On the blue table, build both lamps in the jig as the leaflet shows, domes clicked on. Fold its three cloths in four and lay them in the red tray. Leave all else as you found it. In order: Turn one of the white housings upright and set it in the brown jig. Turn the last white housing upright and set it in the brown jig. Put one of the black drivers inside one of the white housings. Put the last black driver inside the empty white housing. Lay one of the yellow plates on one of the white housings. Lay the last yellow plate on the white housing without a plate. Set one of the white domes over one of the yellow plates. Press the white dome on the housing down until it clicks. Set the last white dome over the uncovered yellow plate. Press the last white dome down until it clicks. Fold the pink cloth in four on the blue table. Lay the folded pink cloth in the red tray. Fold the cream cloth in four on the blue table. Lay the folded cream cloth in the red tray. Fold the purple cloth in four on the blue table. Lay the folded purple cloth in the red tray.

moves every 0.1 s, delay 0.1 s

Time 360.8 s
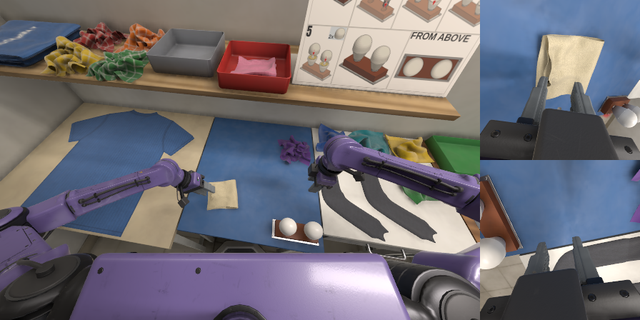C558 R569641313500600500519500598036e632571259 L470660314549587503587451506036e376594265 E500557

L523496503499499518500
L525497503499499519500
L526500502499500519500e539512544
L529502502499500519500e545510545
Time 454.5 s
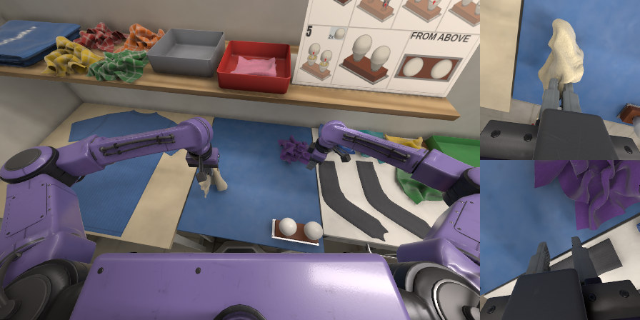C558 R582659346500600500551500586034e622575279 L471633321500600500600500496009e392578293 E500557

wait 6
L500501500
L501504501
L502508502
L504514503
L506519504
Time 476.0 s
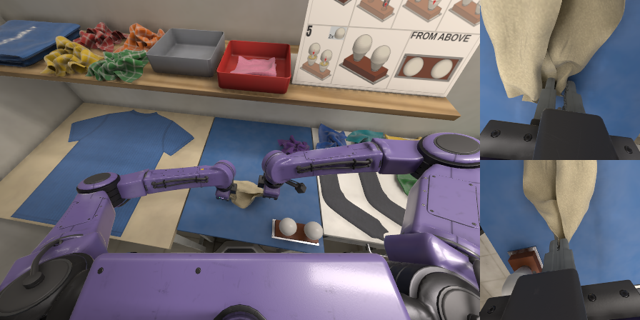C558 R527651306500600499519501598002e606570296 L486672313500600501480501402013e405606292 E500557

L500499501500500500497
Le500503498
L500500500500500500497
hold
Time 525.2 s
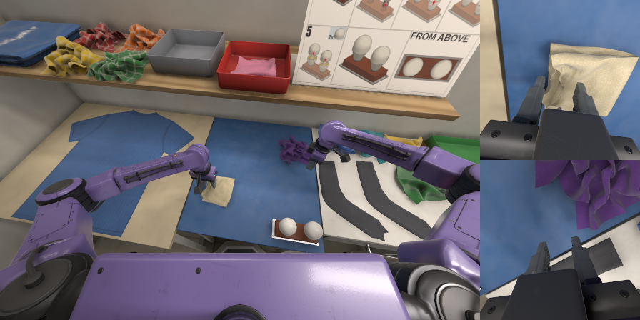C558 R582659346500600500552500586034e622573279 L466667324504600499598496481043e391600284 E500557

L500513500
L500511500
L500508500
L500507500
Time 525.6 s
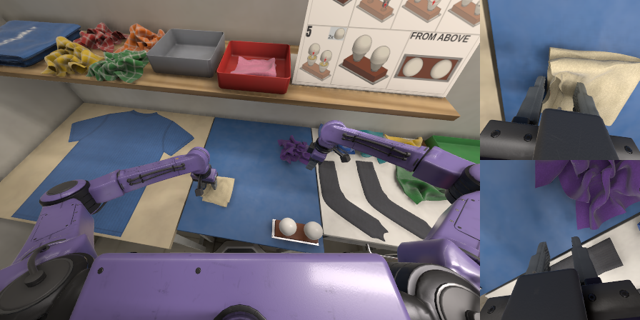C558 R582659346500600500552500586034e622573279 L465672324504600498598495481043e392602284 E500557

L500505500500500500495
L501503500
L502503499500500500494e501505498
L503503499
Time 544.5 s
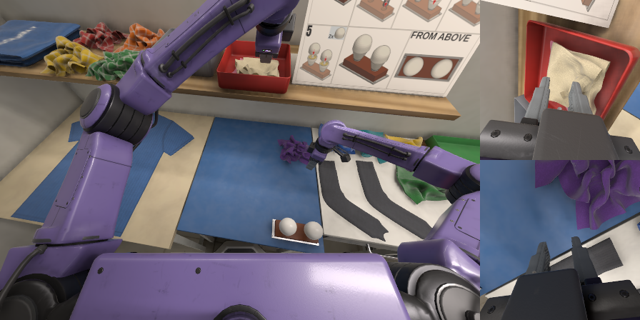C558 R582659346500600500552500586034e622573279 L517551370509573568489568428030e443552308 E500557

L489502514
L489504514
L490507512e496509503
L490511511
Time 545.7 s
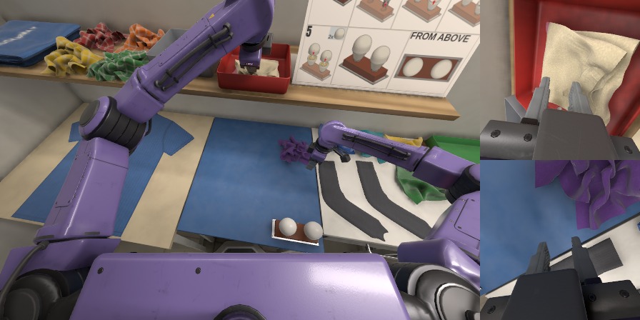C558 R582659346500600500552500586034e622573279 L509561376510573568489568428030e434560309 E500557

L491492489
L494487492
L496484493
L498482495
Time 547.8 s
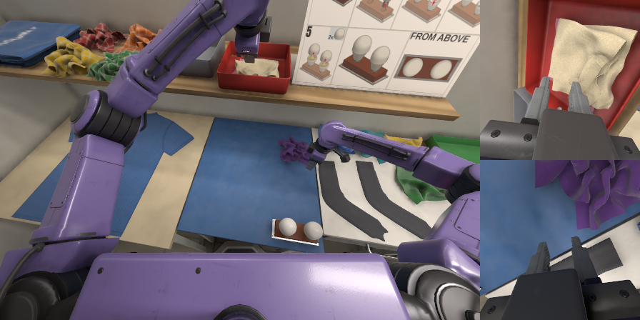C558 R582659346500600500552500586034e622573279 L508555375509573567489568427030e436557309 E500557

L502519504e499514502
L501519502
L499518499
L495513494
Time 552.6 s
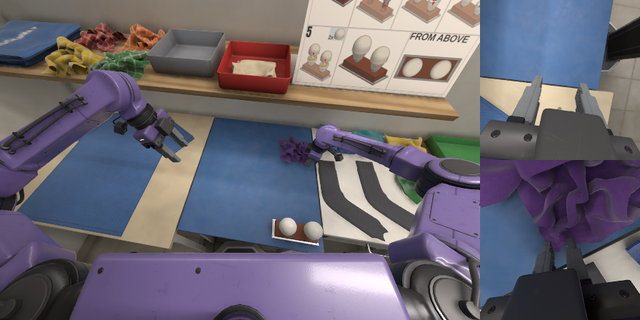C558 R587673357501600502551498586017e616580287 L454606322542590492481500402050e374574269 E500557

R502503502 L502523496498500492500e495511487
L501513498499500495500
hold
hold
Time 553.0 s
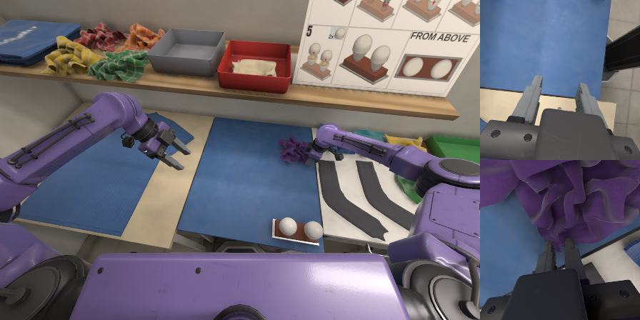C558 R587672358501600502551498586017e615580288 L455612321549587490481500402050e372577266 E500557

L501500501
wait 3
L501500501
L501500502
hold
hold
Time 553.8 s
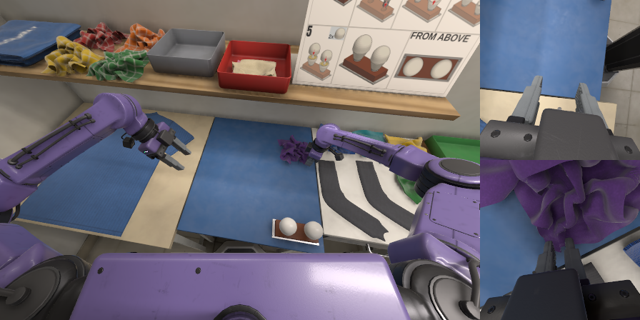C558 R587672358501600502551498586017e615580288 L455612321549587490481500402050e372577265 E500557

hold
R501499500500500499509
R501495500499500499517
R500489498499500500500
R497483496499500501500
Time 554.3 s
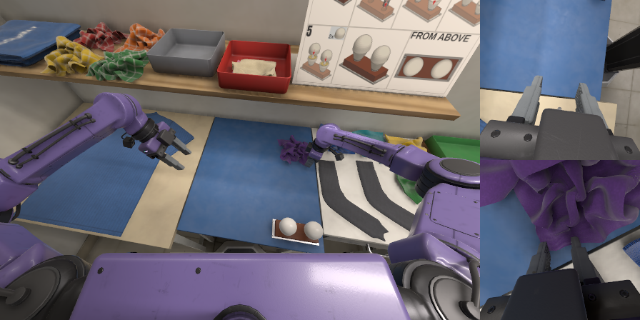C558 R587672357501600501551498586034e615579287 L455612321549587490481500402050e372577265 E500557

R496481493499500501500
R494482491
R492487487
R491493484
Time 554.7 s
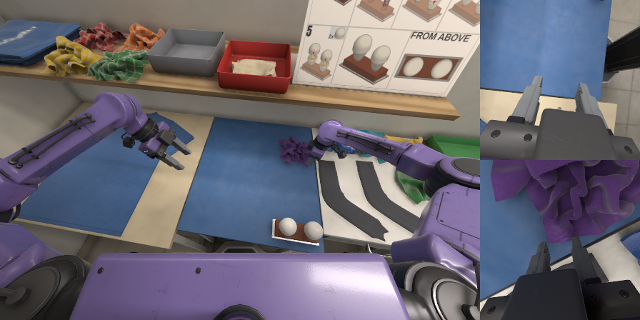C558 R586665355500600500551500586034e618576285 L455612321549587490481500402050e372577265 E500557

R492497487
hold
hold
hold
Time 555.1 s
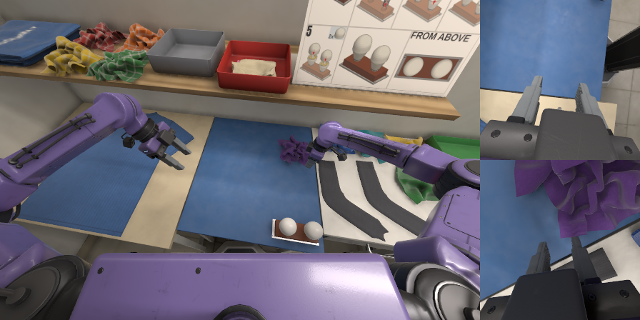C558 R583664351500600500551500586034e619575283 L455612321549587490481500402050e372577265 E500557

R502506507500503500496e497506503
R503511512500505500500
R503516512501505499500
R502515507
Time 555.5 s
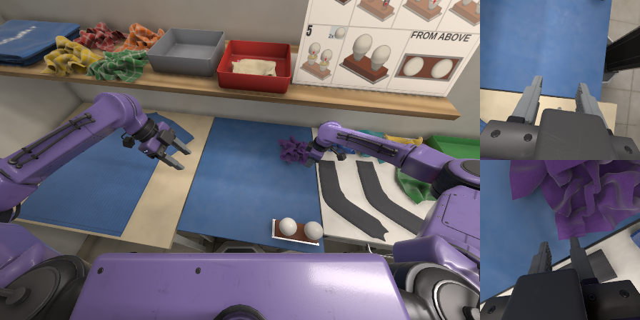C558 R584666353500600500555500584030e617577286 L455611321549587490481500402050e372577265 E500557

R501514502
R501511500
R500509500501500500500
R500507500
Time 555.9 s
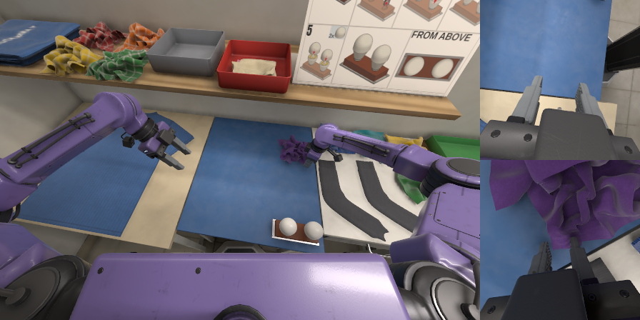C558 R584671355501600501556499583030e616578287 L455611321549587490481500402050e372577265 E500557

R500505500
R500504500500500500496
R501503500
R501503501500500500496 L501500500
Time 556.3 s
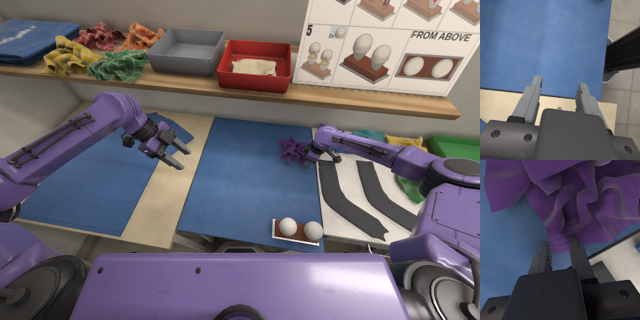C558 R584672355501600501556498583026e616578287 L455611321549587490481500402050e372577265 E500557

R502503501499500500495
R502503502499500500494
hold
R502503501
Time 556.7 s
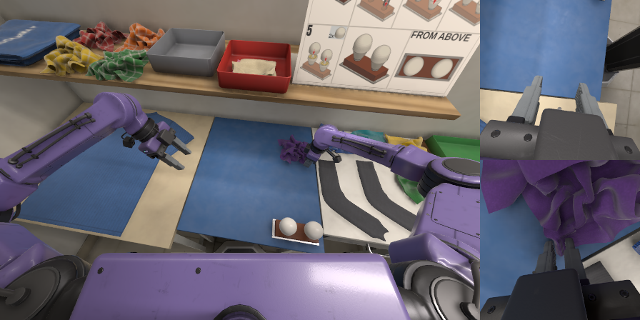C558 R585672356501600501556498583016e616579287 L455611321549587490481500402050e372577266 E500557

hold
hold
R501503501
R501503501500500500503
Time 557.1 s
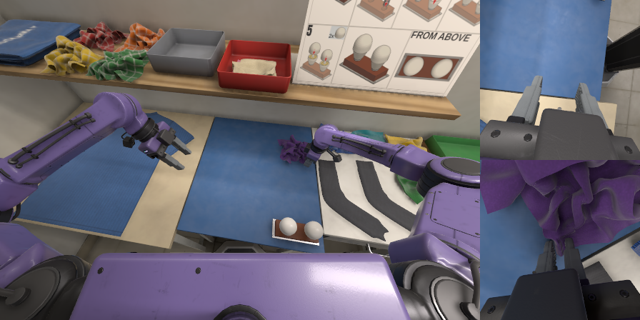C558 R585672356501600501556498583016e616579288 L455611321549587490481500402050e372577266 E500557

R501503500500500500503
R501503500500500500497
hold
R501503500499500500500
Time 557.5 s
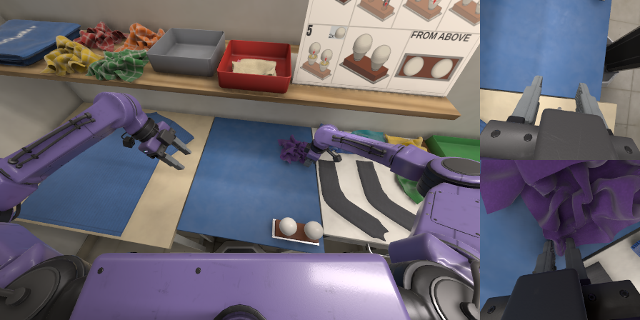C558 R585672356501600502556498583016e616579287 L455611321549587490481500402050e372577266 E500557

hold
hold
R501503500499500500496
R502503501
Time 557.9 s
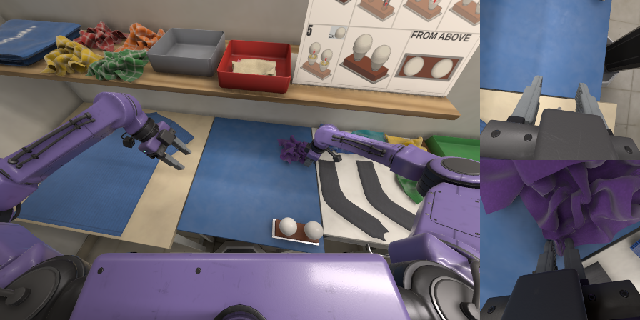C558 R585672356501600502556498583012e615579288 L455611321549587490481500402050e372577266 E500557

R502503502499500500497
R502503502
R502503502500500500497
R503503503
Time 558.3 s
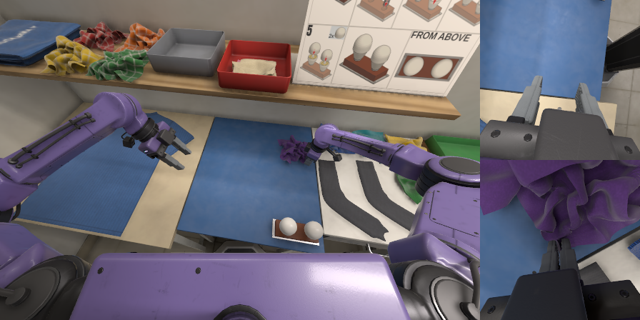C558 R586672357501600501556498583002e615579288 L455611321549587490481500402050e372577266 E500557

hold
hold
hold
R499498499499500500500
R496493497
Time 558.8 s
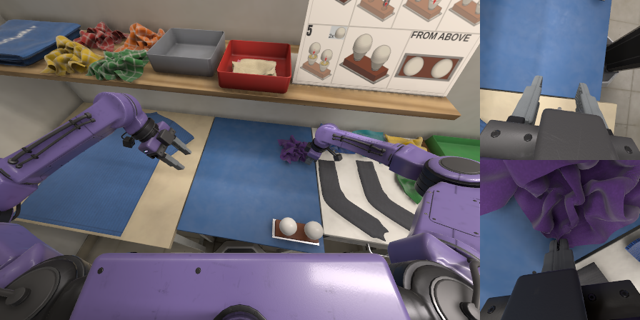C558 R586672357501600502556498583002e615579288 L455611321549587490481500402050e372577266 E500557

R490486494499499500500
R484481490499498501500e505494495
R477479486499497501500
R472481483499496501500
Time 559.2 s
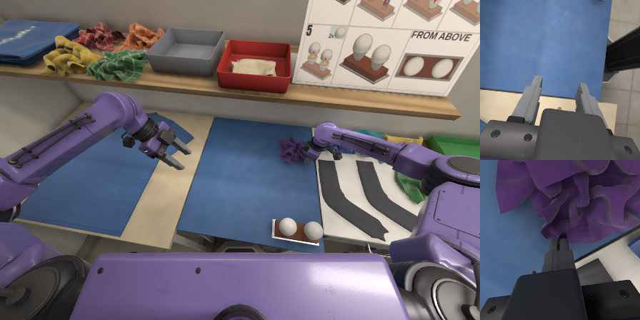C558 R581667354501600500554499584002e616577286 L455612321549587490481500402050e372577265 E500557

R467485481499495500500
R464488479499495500500
R463490478499495500500
R463491477500495500500e497497504
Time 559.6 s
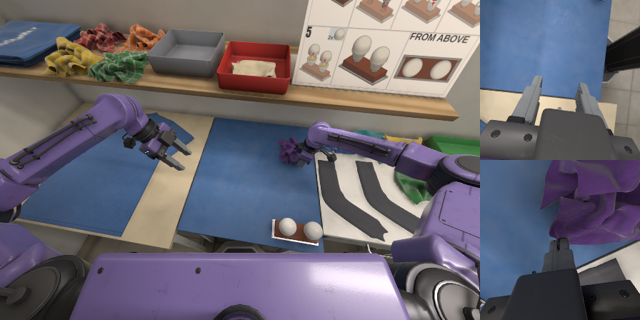C558 R569663347501600500549500587002e616574286 L455612321549587490481500402050e372577265 E500557

R462490478500495500500e496497505
R463491477500495500500e495500505
R463490477499495500500
R463491476499495501500
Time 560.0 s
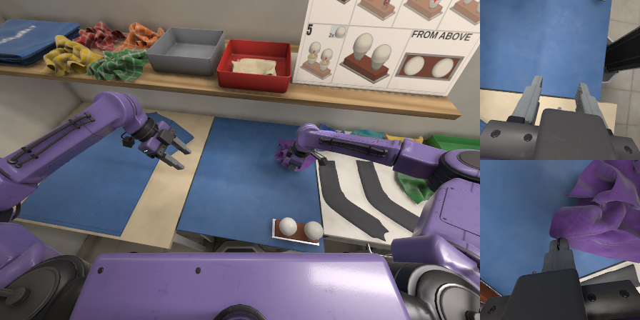C558 R558659340501600500545499590002e616573288 L455612321549587490481500402050e372577265 E500557

R463491476500495500500
R464490476500495500500
R464490477500495500500
R465490476499495501500e486496512
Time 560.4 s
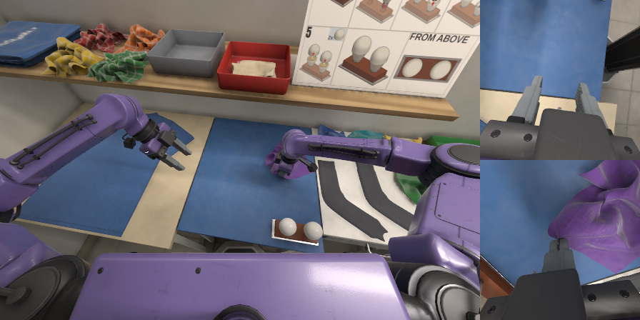C558 R543656331501600500538499592002e611571292 L455613321549587490481500402050e372577265 E500557

R465488477500495501500e485497512
R467485478500495500500e485495512
R470480480500495500500
R472475482499495500500
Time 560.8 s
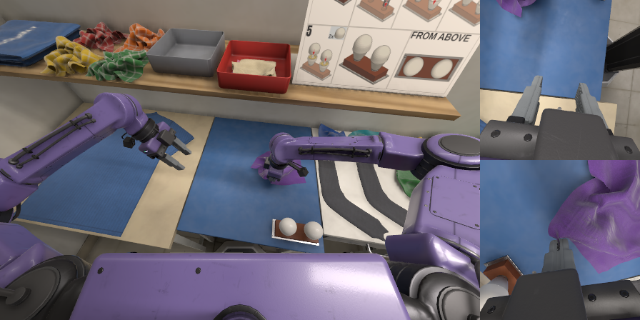C558 R533651324501600500533499594002e607569295 L455612321549587490481500402050e372577265 E500557

R476470485500494500500
R478466486500494500500
R480463488500494500500e491481504
R481461488499494500500e491480503
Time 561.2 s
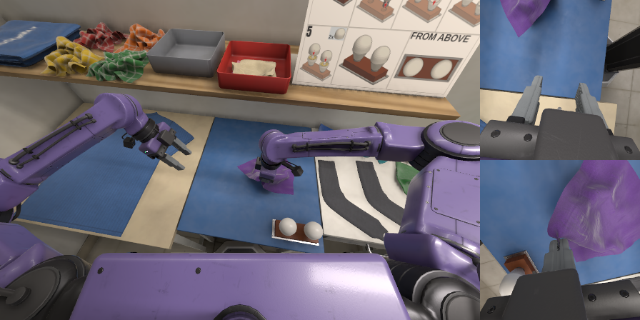C558 R523639318501600501526499597002e602561299 L455612321549587490481500402050e372577265 E500557

R483461489499495500500e491481502
R484460489499495500500e491478501
R487460490e493478499
R491459491500497500500e496477496
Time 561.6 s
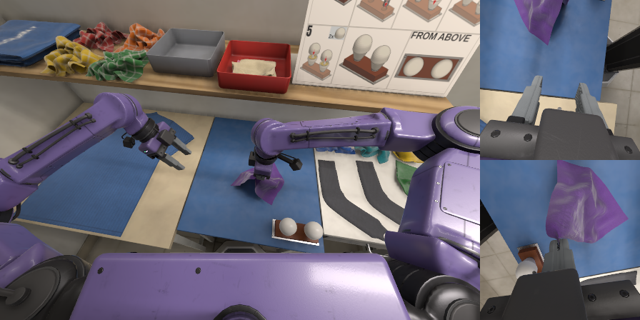C558 R518625314501600500520500598002e598554299 L455612321549587490481500402050e372577265 E500557

R495458493e498475493
R497457494e501475491
R499456495e500477491
R499456495e500478490
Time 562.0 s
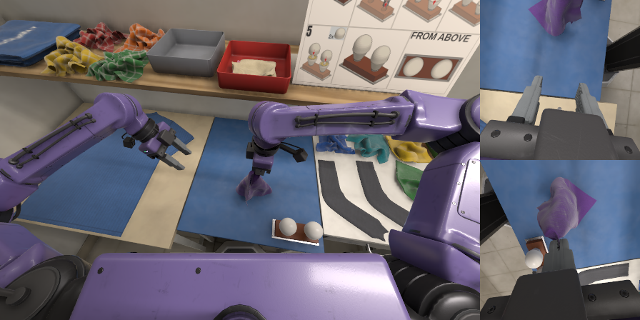C558 R516610311501600500519500598002e598546296 L455612321549587490481500402050e372577265 E500557

R499456495e500478489
R500456495e499477488
R501456495e500479488
R502456496
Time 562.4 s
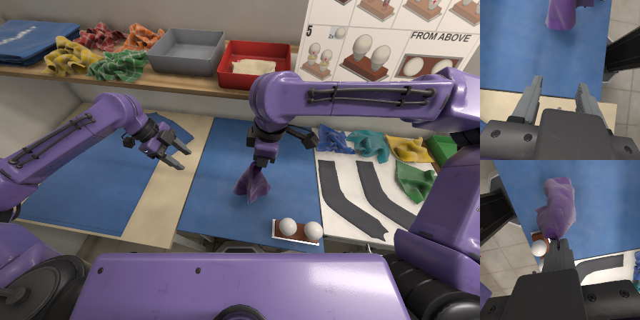C558 R516596310501600500519500598002e598540293 L455612321549587490481500402050e372577265 E500557

R503456497
R503456498
R503460498e499483488
R503465497e499487490
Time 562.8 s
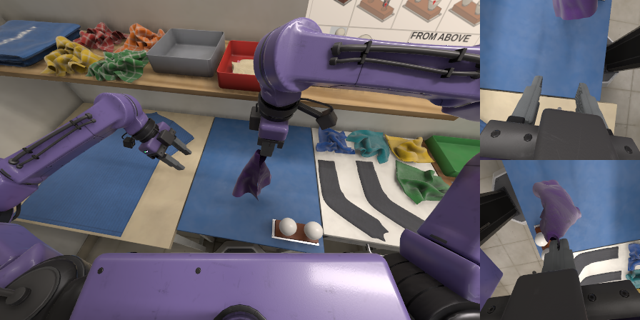C558 R517580309501600500519500598002e598532288 L455612321549587490481500402050e372577265 E500557

R502473498
R502480499
R501489499
R501495500
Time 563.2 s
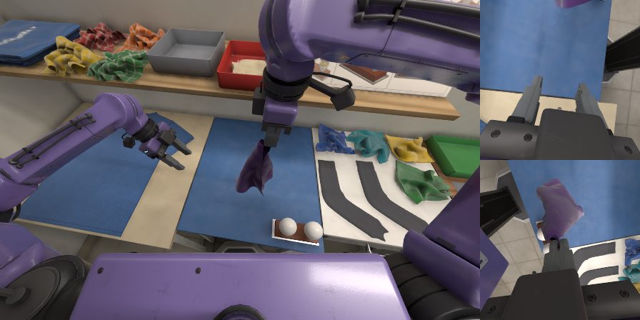C558 R518570308501600500519500598002e597527285 L455612321549587490481500402050e372577265 E500557

hold
hold
R500500500
hold
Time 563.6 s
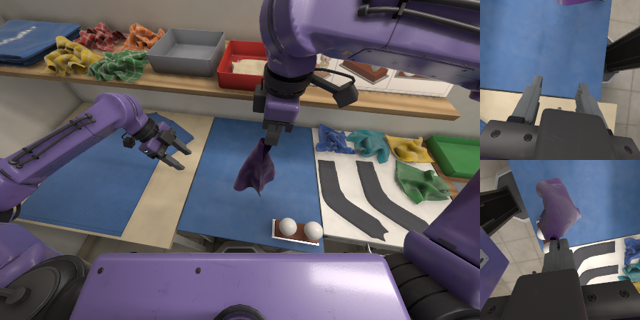C558 R518570308501600500519500598002e597527285 L455612321549587490481500402050e372577265 E500557

hold
hold
hold
hold
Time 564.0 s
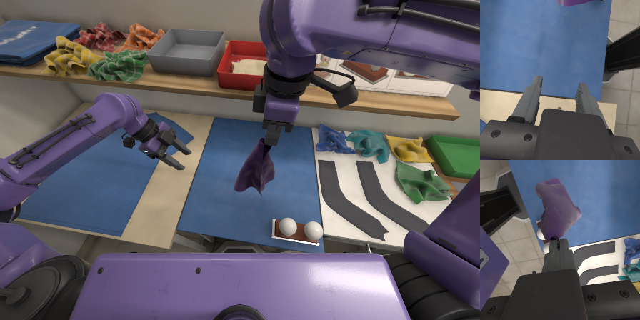C558 R518570308501600500519500598002e597527285 L455612321549587490481500402050e372577265 E500557

hold
hold
hold
R500500500500502500500 L501500500500500499500
R500500501500505500500 L503500500
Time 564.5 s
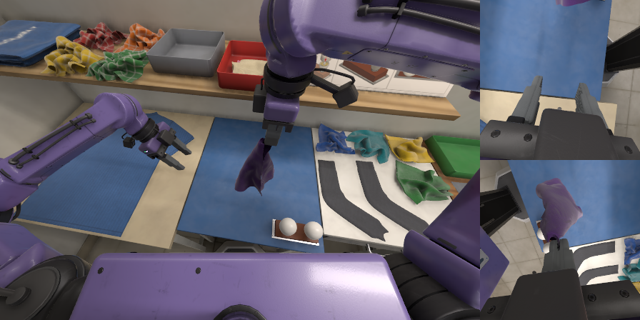C558 R518570308501600500519500598002e597527285 L455612321549587490481500402050e372577265 E500557

R500500501500509500500 L506500500500500498500
R501500502500512500500 L509499500500500497500
R501500502500515500500 L511499500499499496500
R501500502500517500500 L512499500499499496500
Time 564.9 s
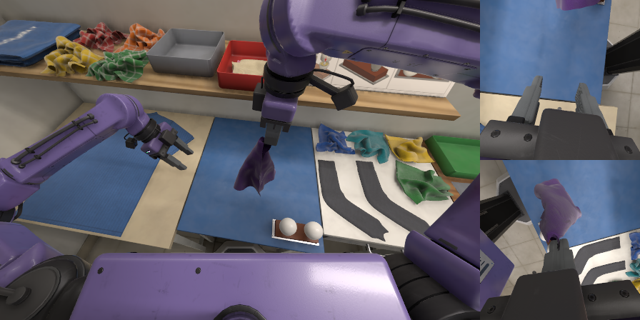C558 R518570309501600500530500595002e597526284 L457612321551585490481500402050e372577266 E500557

R500500502500519500500e499495496 L512500500499499496500
R500500502500519500500 L513499500500499496500
R500500503500519500500 L513499500500499496500
R501500503500519500500 L513499500500499496500
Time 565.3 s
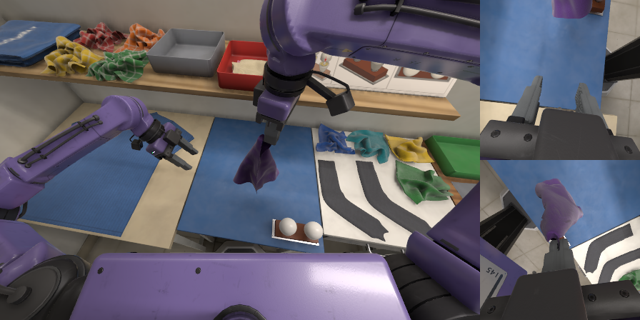C558 R518570310501600500553500585002e596524282 L462612321556582490482500402050e373578267 E500557

R501501503500519500500 L513500500499499495500
R501500502501519500500 L513500500499499495500
R500500502501519500500e499495495 L513499500499499495500
R501500502501519500500 L512499500499499496500
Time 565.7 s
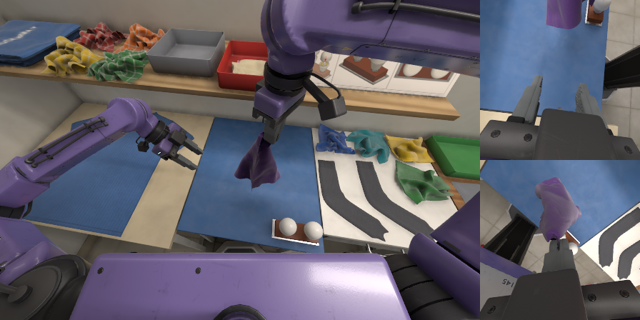C558 R518571310501600500569500572002e596522280 L466611321560579490483500401050e374579268 E500557

R501501502500519501500 L513499500499499496500
R501500503500519501500 L513499500500499496500
R501500503500519500500 L513499500500499495500
R500500502500519500500 L512499499500499495500
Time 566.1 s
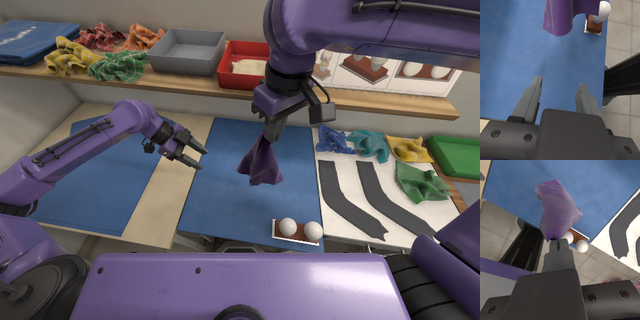C558 R519571312500600500586500552002e595519277 L471611321565576490485500401050e374580270 E500557

R500500502500518500500e497495496 L512499500499499495500
R500501502500519500500 L512499500499499496500
R501500503500519500500 L513499500499499496500e504507505
R501501503500519500500 L514500500499499496500
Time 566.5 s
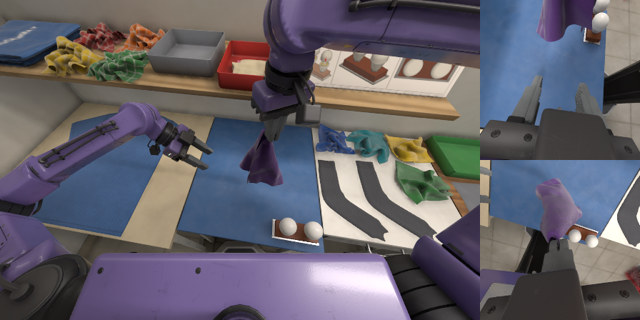C558 R519571312500600500595500531002e594517275 L475611321569572490486500401050e375581271 E500557

R501500502500519500500 L513499500500499496500
R500500502500519500500 L512499500500499496500
R500500502500519500500 L512499500500499495500
R501500503500519500500e496495496 L513499500499499495500
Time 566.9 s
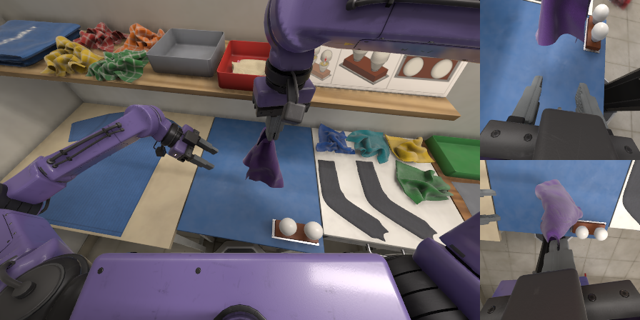C558 R519571313500600500600500508002e592514273 L480611321572568490487500401050e377583273 E500557

R501500503501519500500 L513499500499499495500
R501500503501518500500 L513499500499499496500
R501500502500518500500 L513499500499499496500
R500500502500519500500 L513499500500499496500
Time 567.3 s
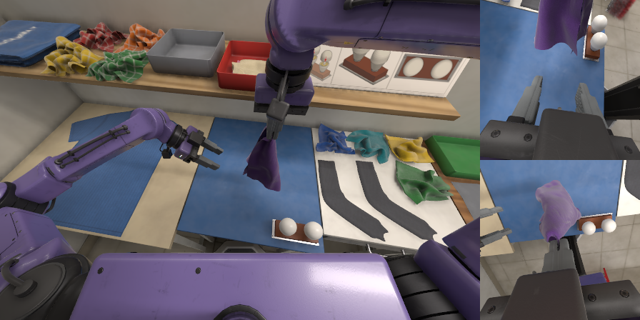C558 R519571314500600500599500485002e591513271 L485610321576564490488500401050e378585274 E500557

R500500502500519500500e495495495 L512499500500499495500
R500501502500519500500 L512499500500499495500
R501501502500517500500 L511499500499499496500
R501500502500515500500 L510499500499500497500
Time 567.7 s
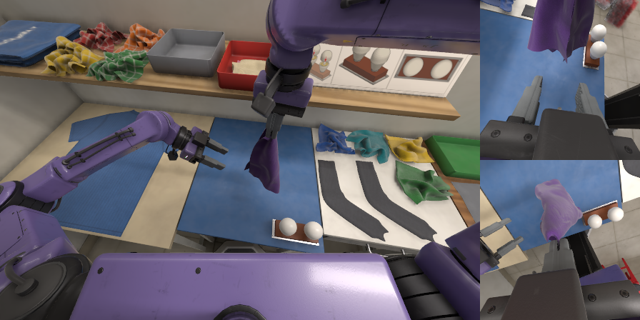C558 R519572315500600500593500463002e589511269 L489610322580560491489500401050e379586276 E500557

R501500502500512500500e498498498 L508499500499500497500
R500500501500509500500e500501502 L506499500
hold
hold
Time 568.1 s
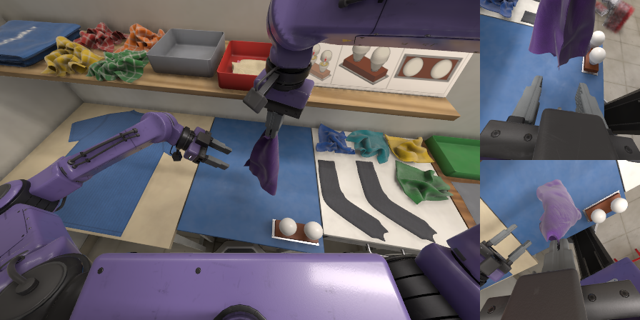C558 R519572316500600500588500452002e588510269 L491610322581558491489499401050e380587277 E500557

hold
hold
hold
hold
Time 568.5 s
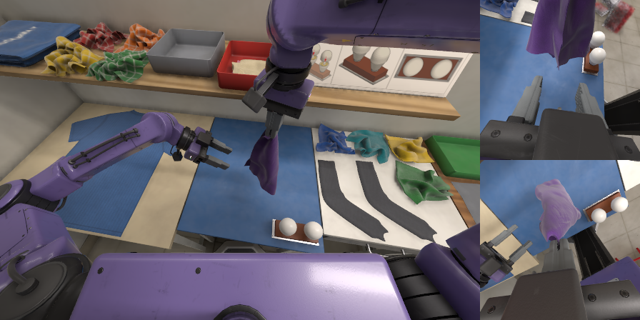C558 R519572316500600500588500452002e588510269 L491610322581558491489499401050e380587277 E500557

L500500499
hold
hold
hold
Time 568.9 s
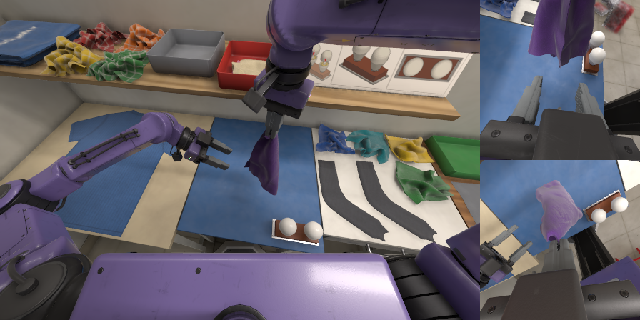C558 R519572316500600500588500452002e588510269 L491610321581558491489499401050e380587277 E500557

hold
hold
hold
hold
